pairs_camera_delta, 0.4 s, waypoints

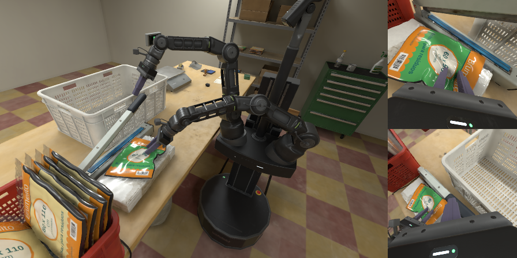R -285 -179 881, -52 82 24, -55 -54 64, 0. L -225 101 895, -70 59 39, -6 -60 80, 29. Camera 712, 8 -80 -59

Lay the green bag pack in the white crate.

R: position x=+34 y=+65 z=-62 rotation rx=+2.6 ry=-9.6 rz=-8.7 grip=+49 | L: position x=+45 y=-26 z=-40 rotation rx=+0.3 ry=-1.1 rz=-0.1 grip=+20
